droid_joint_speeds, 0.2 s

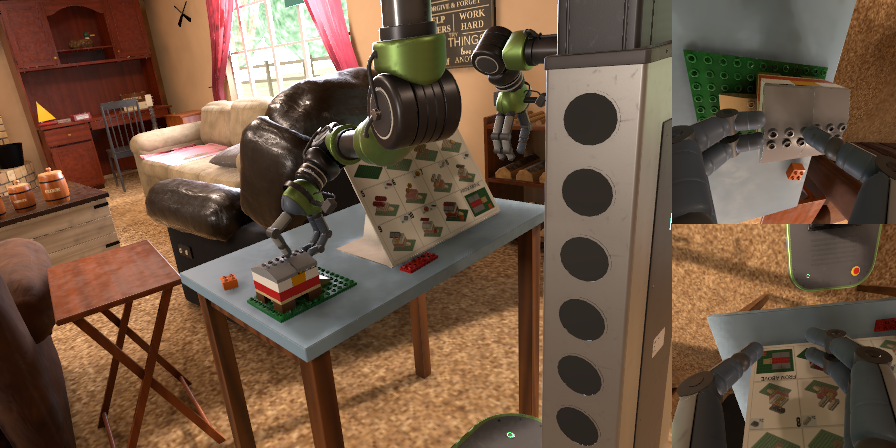R joints -5 -38 132 -40 -96 -89, 222 -280 197, 0 0 -100, 0 100 0, 42, tips 0 -30 145, 12 30 146, -12 29 147. L joints -20 -7 88 -53 -101 -70, 383 246 89, 1 29 -96, -2 96 29, 34, tips 0 26 129, 12 -24 130, -12 -25 130. Torso joints 751. Base. Camera -386 738 462, 74 -58 -33, -64 -75 -13

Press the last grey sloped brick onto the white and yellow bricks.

[0.00, 0.00, 0.00, 0.00, 0.00, 0.00, 0.66, 0.000, 0.000, 0.000, 0.000, 0.000, 0.000, 0.000, 0.000, 0.000, -0.02, 0.00, -0.04, 0.01, 0.00, 0.04, 0.85, 0.000, 0.000, 0.000, 0.000, 0.000, 0.000, 0.000, 0.000, 0.000, 0.000, 0.000, 0.000, 0.00]
